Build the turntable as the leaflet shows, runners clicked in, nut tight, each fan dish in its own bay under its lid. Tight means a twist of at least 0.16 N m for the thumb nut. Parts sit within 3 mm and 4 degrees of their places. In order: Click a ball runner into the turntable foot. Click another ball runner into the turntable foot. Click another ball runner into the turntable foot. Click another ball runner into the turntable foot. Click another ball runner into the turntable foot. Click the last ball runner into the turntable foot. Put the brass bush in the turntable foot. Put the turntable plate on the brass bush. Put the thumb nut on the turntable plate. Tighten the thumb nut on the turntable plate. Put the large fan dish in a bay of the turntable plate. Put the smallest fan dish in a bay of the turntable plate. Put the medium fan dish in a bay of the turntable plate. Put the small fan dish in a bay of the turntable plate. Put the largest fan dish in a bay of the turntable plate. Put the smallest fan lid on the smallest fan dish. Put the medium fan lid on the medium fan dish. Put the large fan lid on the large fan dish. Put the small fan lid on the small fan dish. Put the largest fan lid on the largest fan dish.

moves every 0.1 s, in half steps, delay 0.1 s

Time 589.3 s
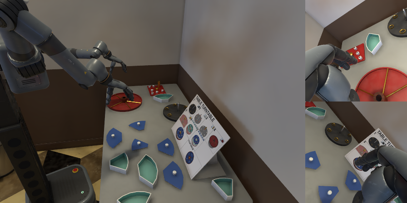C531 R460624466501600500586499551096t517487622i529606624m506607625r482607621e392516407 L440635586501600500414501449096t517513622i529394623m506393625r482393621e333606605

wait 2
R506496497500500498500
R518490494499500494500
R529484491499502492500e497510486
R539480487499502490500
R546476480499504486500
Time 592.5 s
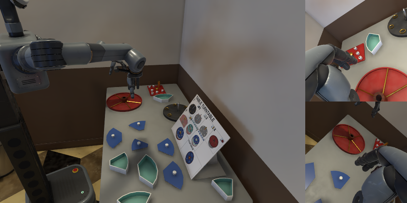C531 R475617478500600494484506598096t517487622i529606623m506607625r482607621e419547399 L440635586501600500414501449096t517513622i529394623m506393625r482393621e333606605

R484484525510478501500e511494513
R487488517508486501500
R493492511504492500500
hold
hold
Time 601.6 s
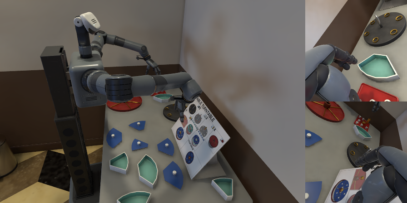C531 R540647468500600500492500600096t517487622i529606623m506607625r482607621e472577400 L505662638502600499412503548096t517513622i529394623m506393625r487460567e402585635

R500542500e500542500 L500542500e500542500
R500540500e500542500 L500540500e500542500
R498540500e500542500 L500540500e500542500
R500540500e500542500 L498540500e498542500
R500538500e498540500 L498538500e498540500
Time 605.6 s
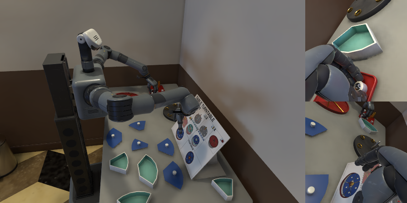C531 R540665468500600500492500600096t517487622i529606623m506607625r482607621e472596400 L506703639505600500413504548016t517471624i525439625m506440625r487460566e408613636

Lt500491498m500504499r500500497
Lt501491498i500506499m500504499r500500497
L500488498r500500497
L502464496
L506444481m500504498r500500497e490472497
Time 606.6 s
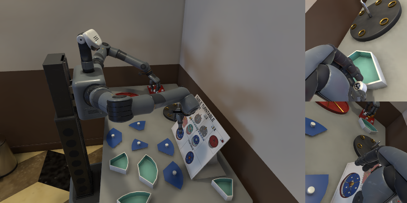C531 R540664467500600500492500600096t517487622i529606623m506607625r482607621e472596400 L512689622504600500411503546015t516470623i525439625m506440624r487459558e406607636

L537506394500496500500t501488497i499507497m500505498
L537506394500494500500r500499499e550510496
L537504394498494498500r500499499
L535506395498494498500t502488497
L535508397500494500500
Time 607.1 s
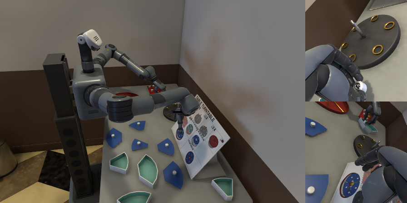C531 R540665468500600500492500600096t517487622i529606623m506607625r482607621e472596400 L522690593503600500410503543014t516470623i525439624m506440624r486457556e418610635

L537506396500496500500
L537506396500496500500
L535506397500494498500
L536504399500494498500
L534504401498496498500e569530460
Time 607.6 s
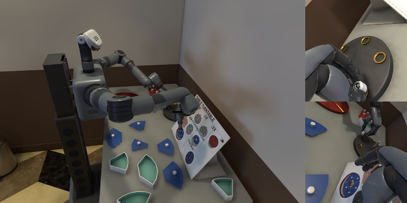C531 R540665468500600500492500600096t517487622i529606623m506607625r482607621e472596400 L531692565503600500408503538014t516470623i525439624m506440624r486457556e436620630

L529508413498496500500
L521516440
L511518467
L503512488
hold
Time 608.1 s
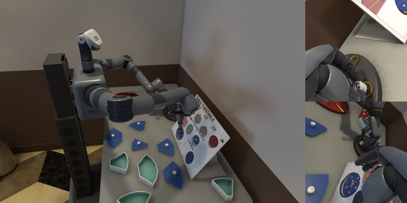C531 R540665467500600500492500600096t517487622i529606623m506607625r482607621e472596400 L537695548502600499407502536014t516470623i525439624m506440624r486457556e450627621

hold
hold
L500510500500500498500t502486496i499508498m500506498
L498522498500500496500t503481494i499510497m500508497
L498526498t503480494
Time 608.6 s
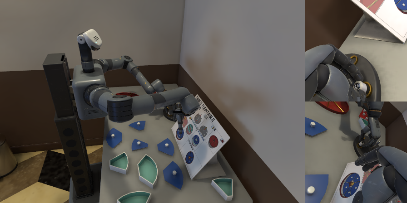C531 R540665467500600500492500600096t517487622i529606623m506607625r482607621e472596400 L537697548503600499407504536014t516470623i525439625m506440624r486457556e450628621

L498522500i499511496m500509496
L498514500
hold
L498502500
L498494500
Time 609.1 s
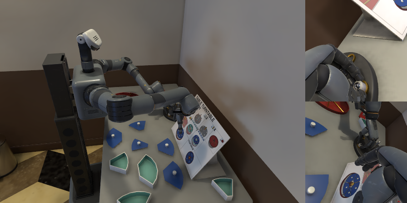C531 R540664467500600500492500600096t517487622i529606623m506607625r482607621e472596400 L537699548505600499407505536013t516470623i525439625m506441624r486457556e449631620

L498492500
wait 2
L498494500t502485496i499509497m500507497
L498496500t501495499i500503499m500502499
Lt500501500i500499500m500499500
L498492500t500501500i500499500m500499500
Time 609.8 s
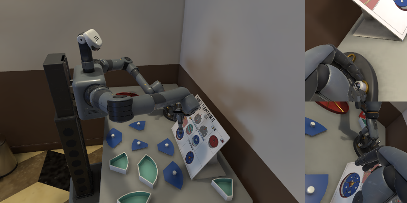C531 R540665468500600500492500600096t517487622i529606623m506607625r482607621e472596400 L537699548504600499407504536015t516470624i525438625m506439625r486457556e449631620

L498476502500498500500t500502500i500499500m500499500
L497460510500496500500t500503500i500499500m500498500
L493464537500490500500t500506500i501495500m500494500r500501502e481472518
L487476563500482500500t500510500i501489500m500488500r500501505e466474527
L483490586500474500500t500511500i501487500m500487500r500500506
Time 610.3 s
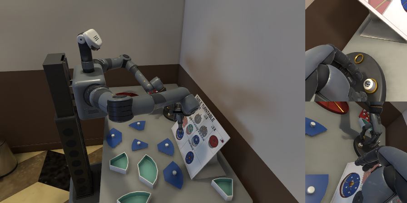C531 R540665467500600500492500600096t517487622i529606623m506607625r482607621e472596400 L536692553504600499405505531025t516475624i525434625m506434625r487458557e447627623

L480496596500470500500r500501505
L479498602500468502500t500504500r500501505
L477498604502468502500r500501504
L479498602502468500500r500501503e448480523
L479498602500468500500
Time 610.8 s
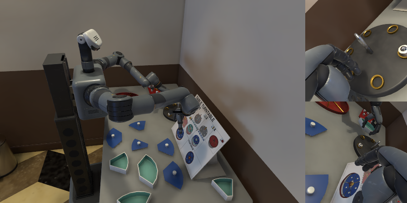C531 R540665468500600500492500600096t517487622i529606623m506607625r482607621e472596400 L530691579504600501400504503045t516484624i526422625m506423625r487459565e432623631

L478498600500468502500
L479498602500468502500
L481498602500468500500
L481498602500470500500
L479496602502470502500
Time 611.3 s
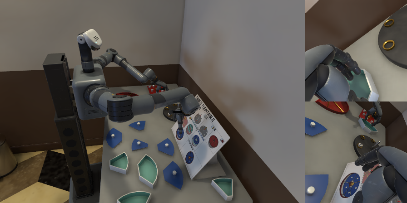C531 R540665468500600500492500600096t517487622i529606623m506607625r482607621e472596400 L525690607504600501404504474046t516484624i526422625m506423625r487460566e419619635

L479498602502468502500e468480505
L481498602500468500500e476482502
L480498600500468500500
L480504598500470500500
L481514586500474500500
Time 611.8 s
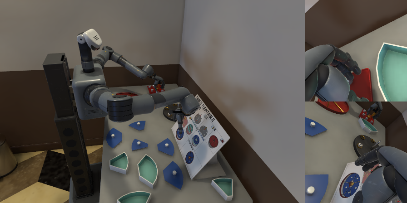C531 R540664468500600500492500600096t517487622i529606623m506607625r482607621e472596400 L519690634503600502415503447046t516484624i526422625m506423625r487460566e411615636

L487526559502482500500
L494532529502490500500
L497524510
hold
hold
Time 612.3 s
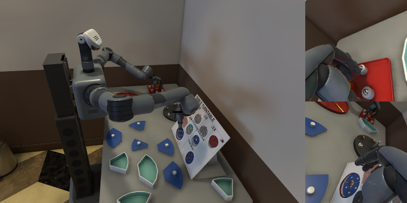C531 R540665468500600500492500600096t517487622i529606623m506607625r482607621e472596400 L517696645503600502422503437046t516484624i526422625m506423625r487460566e410617637

hold
L498510498t501494500i499506500m500506500
L498520496
L498528498502500500500i499506500m500506500
L498528498t500495500i499506500m500506500
L498524498t500496500i499506500m500506500
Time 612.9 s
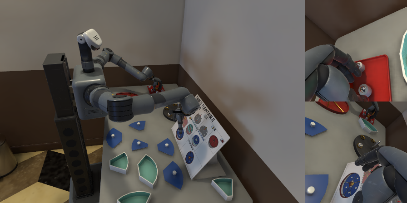C531 R540665468500600500492500600096t517487622i529606623m506607625r482607621e472596400 L517699645503600503422504437035t517479624i526428625m506429625r487460566e411619637

L500516500t500496500i499507500m500506500
Lt500495500i499507500m500506500
L500502500t500495500i499507500m500506500
Lt500495500i499507500m500506500
Lt500498500i500503500m500506500
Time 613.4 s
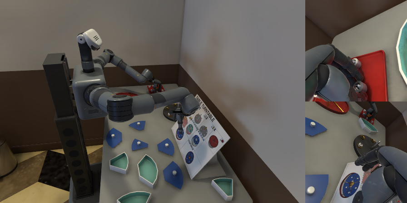C531 R540665468500600500492500600096t517487622i529606623m506607625r482607621e472596400 L516703645503600503422504438019t517473624i525438625m506438625r487460566e411621637

Lt500497499i500503499m500501499
Lt500492498i500505498m500502498r500500499
Lt501487497i499506498m500504498r500500497
Li499507498m500505498
Lt502488497r500500497
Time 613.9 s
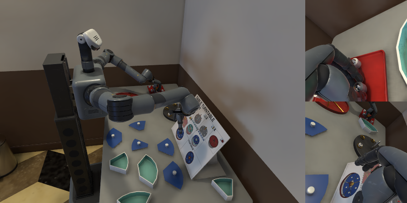C531 R540665468500600500492500600096t517487622i529606623m506607625r482607621e472596400 L516703645503600503422504438015t516472624i525440625m506440625r487460565e411621637

L500496500t502488497m500506498r500500497
L502476496
L505452490i499508498r500500497
L515440465500502500500i499508497e502472500
L523442438500504500500t502487496r500499497
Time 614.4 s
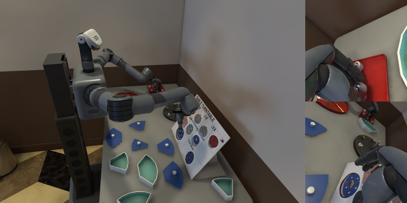C531 R540665468500600500492500600096t517487622i529606623m506607625r482607621e472596400 L517698644503600503422504437015t517471624i525440625m506441625r487460561e411619637

L533454417500506500500
L536470409500506502500
L540476404498506502500t502487497m500505497r500499499
Re500500502 L538478404498506500500e553508489
L538476404500506500500e557508485
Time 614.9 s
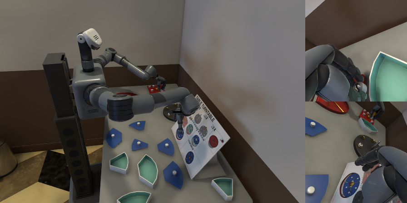C531 R540665468500600500492500600096t517487622i529606623m506607625r482607621e472595400 L525687623502600503419504441014t517471623i525441625m506441625r487459558e419618635

L538476404500506500500r500499499e559508485
L540476402500506500500e567508480
L540476404500506500500
L540476404500506500500
L538476404498506500500
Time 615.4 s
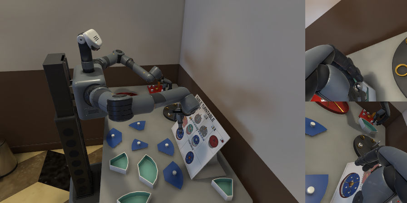C531 R540664468500600500492500600096t517487622i529606623m506607625r482607621e472595400 L536681597503600503416504446014t517472624i525441625m506441624r486457556e435620630

L538476402498506500500e569504458
L538478404500506500500e570498452
L540482402500508500500e570498446
L540486402500506500500
L538494402500506500500
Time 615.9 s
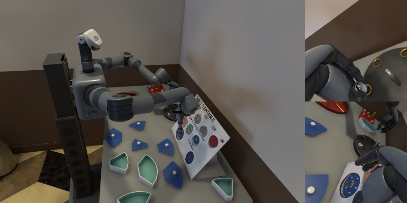C531 R540665468500600500492500600096t517487622i529606623m506607625r482607621e472596400 L546675571502600502413503451014t517472624i525441625m506441624r486457556e453621618

L538506404500506498500
L536524409500506498500e552514429
L533544417498506500500e542520432
L525566438e529532443
L517580458e516542456
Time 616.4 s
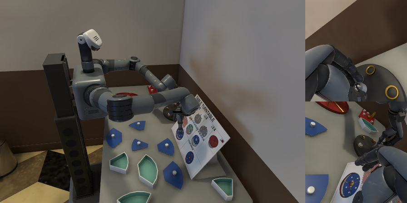C531 R540665467500600500492500600096t517487622i529606623m506607625r482607621e472596400 L556679545502600502411502455014t517472624i525441625m506441624r486457556e468625600

L508570479500502498500e508534473
L501552492
L500528500
hold
hold
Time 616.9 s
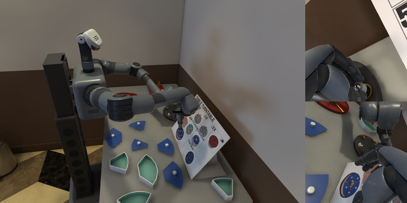C531 R540665468500600500492500600096t517487622i529606623m506607625r482607621e472595400 L558694539502600501410502457014t517472624i525441625m506441624r486457556e470632593

hold
L498516502t503481494i499510497m500507497
L498528502500500498500t503479493i499511496m500508496
L498530500t503478493i499512496
L500524500
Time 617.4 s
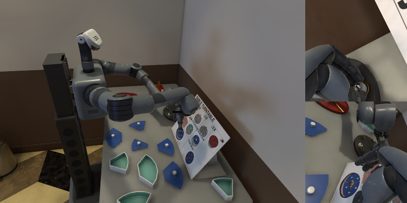C531 R540665468500600500492500600096t517487622i529606623m506607625r482607621e472595400 L558698539503600501410503457014t517471623i525441625m506441624r486457556e470634593

L500516500t503479494m500509497
L498512500m500508497
L498504500
L498496500
L500494500
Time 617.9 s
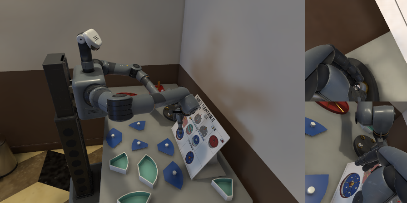C531 R540665468500600500492500600096t517487622i529606623m506607625r482607621e472595400 L558699540503600501410504457013t517471624i525441625m506441624r486457556e470635592

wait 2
Lt501489497i499506498m500505498
L500498500t500501500i500501500m500501500
Li500499500m500499500
L498494498t500501500i500498500m500498500
L498474500t500501500i500498500m500498500e504480504
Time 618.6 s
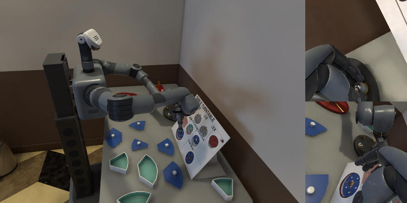C531 R540664468500600500492500600096t517487622i529606623m506607625r482607621e472595400 L558699540503600501410503457017t517473624i525439626m506440625r486457556e470635593

L498448504t500502500i500498500m500498500
L495426516t500507499i501490499m500491499r500501504
L491416531500498500500t500512499i501486499m500486499r500501505
L485424557500496500500t500510500i501487500m500487500r500501505
L481440578500494502500t500505500i501492500r500501505e465466561
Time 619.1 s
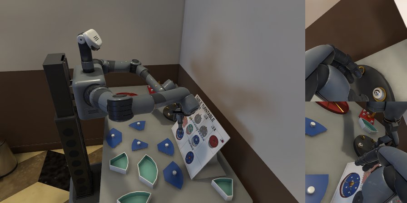C531 R540665467500600500492500600096t517487622i529606623m506607625r482607621e472595400 L557682544504600501410504456037t517481623i526427625m506428624r487458560e469628598

L476466594500494502500i500497500r500501505e459476564
L474484601500494502500r500501504e451486564
L473500603500494502500m500499500e449490561
L472508601500494500500e445496557
L472516601500494500500e446500551
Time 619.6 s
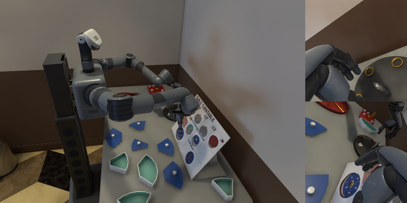C531 R540665468500600500492500600096t517487622i529606623m506607625r482607621e472595400 L550676570503600501413503451045t517484623i526422625m506423625r487460566e457622614

L474520601500494500500e446498545
L473522603500494502500e445496541
L474522599500496502500e447496535
Re500502500 L474522601500494500500e447496533
L474520601500494500500
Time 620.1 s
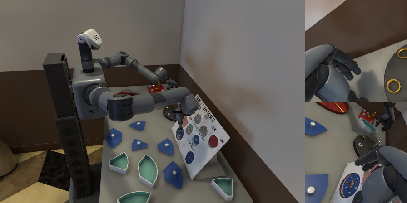C531 R540664468500600500492500600096t517487622i529606623m506607625r482607621e472595400 L544681597502600501415503447045t517484623i526422625m506422625r487460566e442622626

L472522601500494500500
L474518601500494500500
L472522601500494500500
L474522599500494500500e463492515
L474522601502494500500e467488513
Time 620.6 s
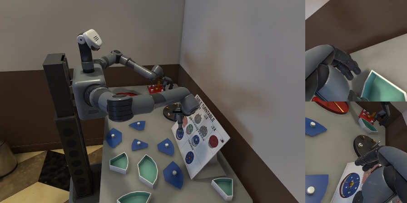C531 R540664468500600500492500600096t517487622i529606623m506607625r482607621e472596400 L537687624502600501418503442045t517484623i526422625m506422625r487460566e429621633

L474520597500494500500
L472522597500494500500
L476520590500494500500
L484522566
L491524539
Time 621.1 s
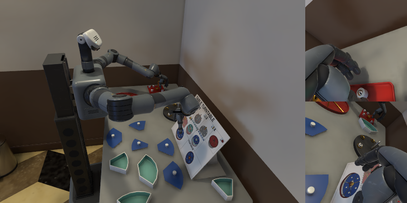C531 R540664468500600500492500600096t517487622i529606623m506607625r482607621e472596400 L530693649502600501422502438045t517484623i526422625m506422625r487460566e421620635

L495518516
hold
L500498500
hold
L500500500t500497500i500503500m500503500
L500508500502500498500t500495500i500505500m500505500
L500518498i499506500m500505500
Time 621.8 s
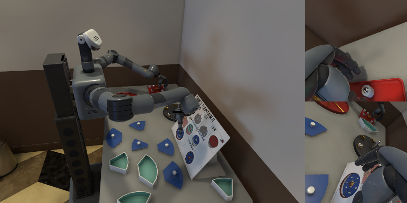C531 R540665468500600500492500600096t517487622i529606623m506607625r482607621e472596400 L529696653502600502422503438044t517483623i526423625m506423625r487460566e421621635

L500526498t500496500i499506500m500505500
L500530500502500500500t500496500i499506500m500505500
L500524500i499506500m500505500
L500514500t500496500i499506500m500505500
L500506500t500496500i499506500m500505500
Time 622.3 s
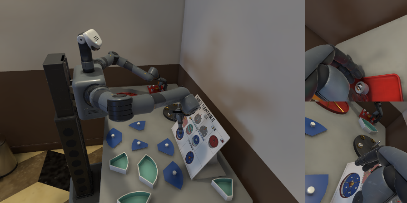C531 R540665468500600500492500600096t517487622i529606623m506607625r482607621e472596400 L529702653503600503422504438029t517477623i525432625m506431625r487460566e422625635

Lt500496500i499506500m500505500
Lt500496500i499506500m500506500
Lt500496500i499507500m500506500
Lt500501500i500501499m500506500
Li500501499m500506500
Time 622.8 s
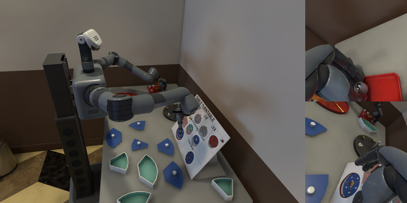C531 R540665468500600500492500600096t517487622i529606623m506607625r482607621e472596400 L529703653503600503422504438017t517473624i525440626m506440625r487460566e422625635

Lm500506500
Lt501493499i500506499m500501499
Lt501487498i499508499m500501498r500500498
L500496498t501489498i499506499r500500497
L502474496t501489498m500503498
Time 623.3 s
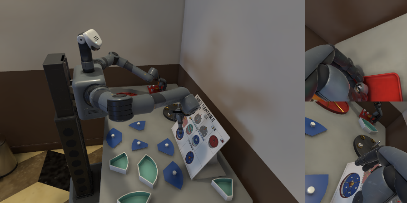C531 R540665468500600500492500600096t517487622i529606623m506607625r482607621e472596400 L529703653503600503422504438015t517474624i525441625m506443625r487460566e422625635

L507452487i499507497r500500497
L521444458500504500500i499508497r500500497e508476499
L534452427500510500500t501489497e524482496
L544470408500512500500r500500497e535498491
L548484402498512500500e541506486
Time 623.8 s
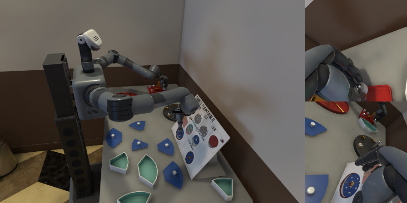C531 R540664468500600500492500600096t517487622i529606623m506607625r482607621e472596400 L533692644503600503420504441015t516473624i525441625m506443624r487460561e423621634

L547492398498512502500r500499497e547508482
L547490398500512500500t502488497
L547494396500514500500i499508497
L548492400500514500500m500504498r500499499
L549492397500512500500i499509497e557508467
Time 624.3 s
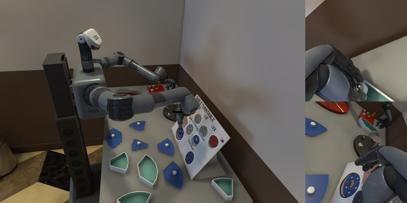C531 R540665468500600500492500600096t517487622i529606623m506607625r482607621e472595400 L546689617503600502413504450014t516473624i525441625m506443624r487459558e436624629

L547492398500512500500r500499499e559504463
L547492398500514500500t502487497r500499499
L547490398500514500500
L547492398498512500500
L547492398498512500500e557506441
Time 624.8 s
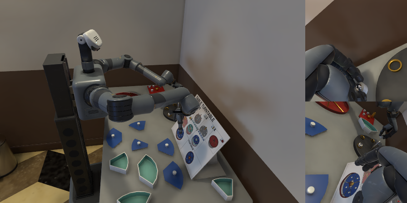C531 R540664468500600500493500600096t517487622i529606623m506607625r482607621e472596400 L559687589503600502408503461014t516473624i525441625m506443624r486457556e452626619

L549492397500512498500e557500435
L548496400500512498500e556502429
L544510404500512500500
L539526416500510500500
L525540446500508498500
